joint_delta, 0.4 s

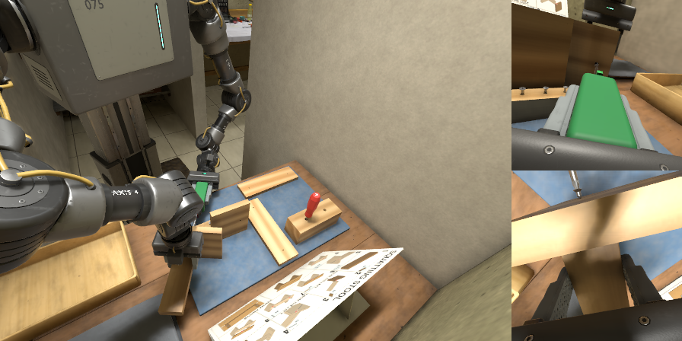R joints 78 19 -123 102 -58 -20 -134, 422 -176 89, 1 -3 -100, 82 57 -1, 55. L joints 9 28 -96 87 44 20 -153, 292 10 82, 59 -81 1, -81 -59 1, 42. Torso joints 914. Base. Camera 712 -336 723, -38 63 -68, 81 58 9

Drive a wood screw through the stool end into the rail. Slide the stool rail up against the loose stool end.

R497492507495502524501490 L510488501499492487495490 B500500500
